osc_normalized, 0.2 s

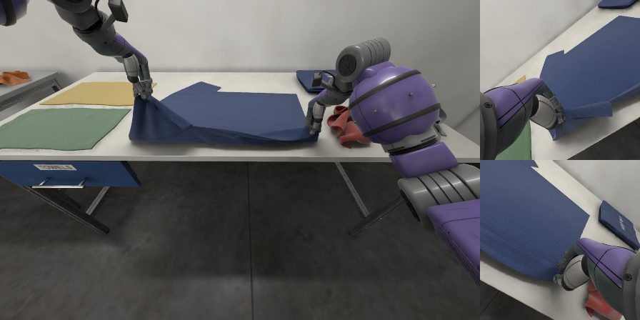R 636 -234 851, -23 1 -97, 97 -2 -23, 2, tips 17 41 123, 20 58 125, 4 59 124, -12 55 122. L 632 255 970, -15 0 -99, -99 2 15, 0, tips 15 -44 122, 18 -59 125, 5 -56 124, -12 -51 122. Base. Head 0 46. Camera 206 0 1158, 70 0 -72, 0 -100 0

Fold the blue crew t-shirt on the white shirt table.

[0.039, -0.002, 0.002, 0.002, 0.063, -0.005, 1.00, 0.000, 0.000, 0.000, 0.000, 0.000, 0.000, 0.000, 0.000, 0.000, 0.000, 0.000, 0.000, 0.158, -0.012, 0.014, -0.002, 0.044, -0.001, 1.00, 0.000, 0.000, 0.000, 0.000, 0.000, 0.000, 0.000, 0.000, 0.000, 0.000, 0.000, 0.000, 0.000, 0.000, 0.000, 0.000, 0.000]
